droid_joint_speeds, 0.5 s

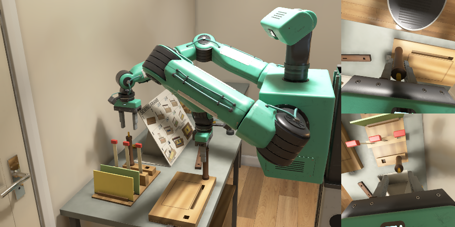R joints 111 17 -125 69 -59 72 -46, 720 -126 225, 0 1 -100, 100 -6 0, 50. L joints 117 -8 -122 111 108 -49 104, 377 -107 131, -1 -1 -100, 0 100 -1, 26. Torso joints 625. Base. Camera 58 1136 802, 33 -88 -35, -94 -33 -3

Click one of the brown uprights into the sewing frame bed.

[0.00, 0.00, 0.00, -0.01, 0.00, 0.00, -0.01, 0.55, -0.02, -0.01, -0.02, -0.01, -0.02, 0.01, 0.01, 1.00, -0.001, 0.000, 0.000, 0.000]
